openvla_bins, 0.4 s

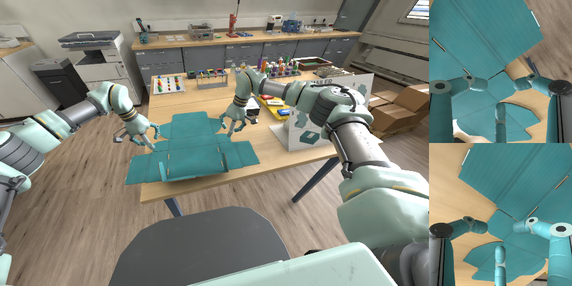R 72 -54 687, -21 72 66, -93 7 -37, 45, tips 0 -31 132, 26 15 132, -27 15 132. L -281 3 640, 21 67 72, -98 17 13, 46, tips 0 31 132, 26 -16 133, -27 -16 133. Base. Head -11 46. Camera 510, 0 -69 -72

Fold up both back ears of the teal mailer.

124 142 151 126 135 140 82 128 128 128 128 128 128 128 128 128 130 135 151 127 120 112 83 128 128 128 128 128 128 128 128 128 128 128 128 128 128
